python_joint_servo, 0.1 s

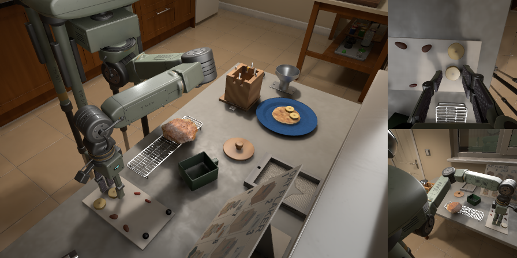R joints -19 109 85 110 70 89 -14, 581 -285 35, 0 0 -100, -98 -21 0, 44. Torso joints 591. Base. Camera 1089 -464 711, -53 52 -67, 69 72 1
arm.servo_j([-0.327, 1.899, 1.476, 1.918, 1.229, 1.546, -0.241])
arm.gripper.move(0.044)
torso.move(0.591)
base.move(0.000, 0.000, 0.000)

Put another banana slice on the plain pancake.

arm.servo_j([-0.326, 1.892, 1.487, 1.927, 1.242, 1.534, -0.247])
